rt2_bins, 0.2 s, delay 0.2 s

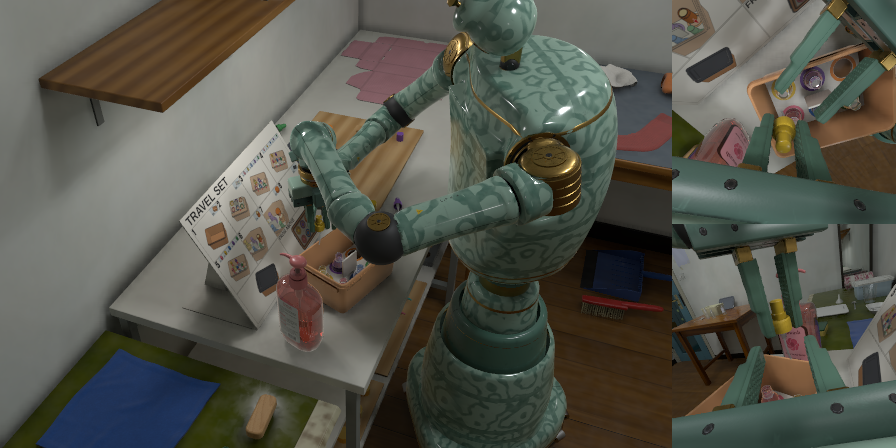R 444 -19 945, 26 96 0, 96 -26 -1, 42. L 455 15 969, -2 2 -100, -99 -16 2, 22. Base. Camera 559 1159 1898, -10 -77 -63, -99 14 -2

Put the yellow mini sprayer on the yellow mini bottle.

0 122 105 128 128 127 129 126 128 130 115 127 127 128 225 128 128 128
